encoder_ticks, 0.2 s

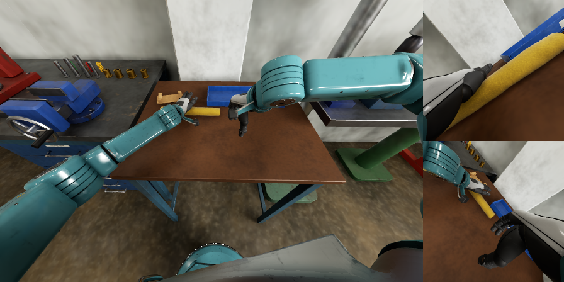R joints 110 50 -95 130 58 -81 82, 487 -165 945, 0 0 -100, 100 4 0, 62, tips 15 8 124, 21 85 125, 4 85 125. L joints 72 9 -71 66 11 -43 64, 711 -21 828, 37 -22 -90, -90 17 -41, 30, tips 55 -103 76, 27 -143 97, 5 -153 102. Torso joints 222. Base. Camera 178 -16 1270, 62 -13 -78, -20 -98 0
3298,2616,972,3531,2712,1125,2978,62,15,8,124,21,85,125,4,85,125,2866,2146,1239,2796,2172,1561,2779,30,55,-103,76,27,-143,97,5,-153,102,222,0,0,2048

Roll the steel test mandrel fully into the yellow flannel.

3299,2616,972,3530,2713,1125,2977,62,15,8,124,21,85,125,4,86,125,2878,2114,1239,2725,2177,1596,2766,30,55,-104,75,26,-143,97,5,-153,102,222,0,0,2048
